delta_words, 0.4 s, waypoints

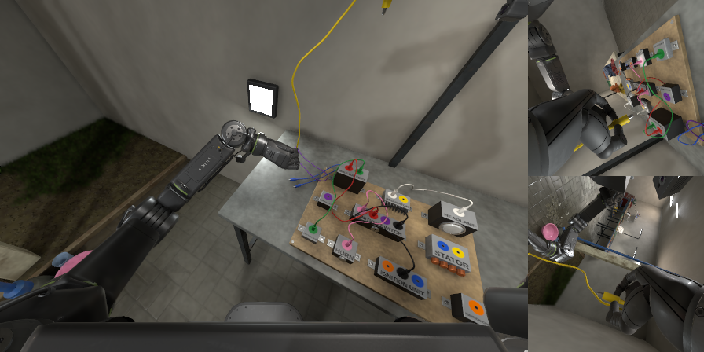R 187 25 395, -56 39 73, -81 -11 -57, 1, tips 14 29 90, 16 48 92, 5 38 52, -8 37 47, -18 35 43. L 98 384 391, 74 44 50, -55 -2 83, 1, tips 15 -29 89, 16 -47 91, 6 -38 52, -8 -35 47, -18 -35 43. Base. Head 0 50. Camera 621, 0 77 64, 100 0 0

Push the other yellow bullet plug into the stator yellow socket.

R left 3 close 1t501508496i501492496m500500500r500499500l500500500 L left 2 close 1t501486492i502514492m500500500r500500500l500500500 B498494498 E499500
